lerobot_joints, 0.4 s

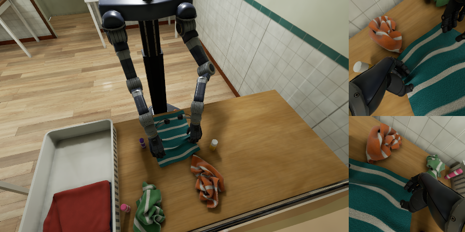R joints -9 40 4 48 3 -55 8, 657 -94 850, -7 17 -98, 100 0 -7, 32, tips 15 23 124, 21 70 125, 4 70 125, -13 71 122, -28 72 109. L joints 17 51 -64 51 42 -60 33, 602 92 837, -29 -18 -94, -96 0 29, 31, tips 15 -24 124, 21 -70 125, 4 -70 125, -12 -71 122, -27 -72 109. Torso joints 670. Base. Camera 1058 -117 1733, -58 14 -80, 26 97 -1
{"right_j1.pos": -9.5, "right_j2.pos": 40.4, "right_j3.pos": 3.9, "right_j4.pos": 48.2, "right_j5.pos": 3.0, "right_j6.pos": -54.6, "right_j7.pos": 8.1, "right_grip.pos": 33, "right_thumb_x.pos": 14.8, "right_thumb_y.pos": 23.3, "right_thumb_z.pos": 124.3, "right_index_x.pos": 20.6, "right_index_y.pos": 70.2, "right_index_z.pos": 125.5, "right_middle_x.pos": 4.1, "right_middle_y.pos": 70.1, "right_middle_z.pos": 125.2, "right_ring_x.pos": -12.5, "right_ring_y.pos": 70.8, "right_ring_z.pos": 121.9, "right_little_x.pos": -27.7, "right_little_y.pos": 72.4, "right_little_z.pos": 109.4, "left_j1.pos": 17.2, "left_j2.pos": 50.6, "left_j3.pos": -64.4, "left_j4.pos": 50.7, "left_j5.pos": 42.4, "left_j6.pos": -59.7, "left_j7.pos": 32.9, "left_grip.pos": 33, "left_thumb_x.pos": 14.7, "left_thumb_y.pos": -23.6, "left_thumb_z.pos": 124.4, "left_index_x.pos": 20.9, "left_index_y.pos": -69.9, "left_index_z.pos": 125.5, "left_middle_x.pos": 4.0, "left_middle_y.pos": -70.3, "left_middle_z.pos": 125.4, "left_ring_x.pos": -12.4, "left_ring_y.pos": -70.7, "left_ring_z.pos": 122.0, "left_little_x.pos": -27.3, "left_little_y.pos": -72.4, "left_little_z.pos": 109.0, "t1.pos": 669.8, "forward.pos": 0.0, "left.pos": 0.0, "turn_left.pos": 0.0}

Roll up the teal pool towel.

{"right_j1.pos": -9.3, "right_j2.pos": 42.7, "right_j3.pos": 3.9, "right_j4.pos": 44.2, "right_j5.pos": 3.1, "right_j6.pos": -52.3, "right_j7.pos": 7.9, "right_grip.pos": 24, "right_thumb_x.pos": 14.8, "right_thumb_y.pos": 28.2, "right_thumb_z.pos": 124.3, "right_index_x.pos": 20.6, "right_index_y.pos": 65.2, "right_index_z.pos": 125.5, "right_middle_x.pos": 4.1, "right_middle_y.pos": 65.1, "right_middle_z.pos": 125.2, "right_ring_x.pos": -12.5, "right_ring_y.pos": 64.8, "right_ring_z.pos": 121.9, "right_little_x.pos": -27.7, "right_little_y.pos": 67.4, "right_little_z.pos": 109.4, "left_j1.pos": 17.6, "left_j2.pos": 50.9, "left_j3.pos": -64.0, "left_j4.pos": 50.2, "left_j5.pos": 41.8, "left_j6.pos": -57.6, "left_j7.pos": 32.0, "left_grip.pos": 22, "left_thumb_x.pos": 14.7, "left_thumb_y.pos": -29.6, "left_thumb_z.pos": 124.4, "left_index_x.pos": 20.9, "left_index_y.pos": -64.9, "left_index_z.pos": 125.5, "left_middle_x.pos": 4.0, "left_middle_y.pos": -65.3, "left_middle_z.pos": 125.4, "left_ring_x.pos": -12.4, "left_ring_y.pos": -64.7, "left_ring_z.pos": 122.0, "left_little_x.pos": -27.3, "left_little_y.pos": -67.4, "left_little_z.pos": 109.0, "t1.pos": 669.8, "forward.pos": -0.2, "left.pos": 0.0, "turn_left.pos": 0.0}
